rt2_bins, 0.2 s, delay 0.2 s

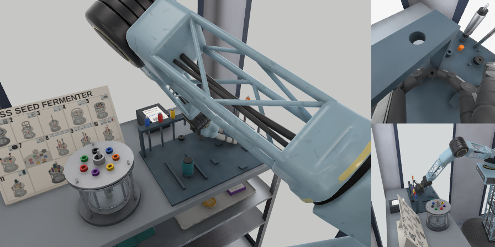R 846 52 31, 59 -32 -74, -45 -89 2, 23, tips 0 -26 175, 30 119 162, 0 20 177, -30 119 162. Camera 2 285 690, 81 -12 -58, -16 -99 -1

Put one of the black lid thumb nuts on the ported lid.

0 122 130 138 128 128 128 243 128 128 128 128 125 130 128 128 128 128 128 128
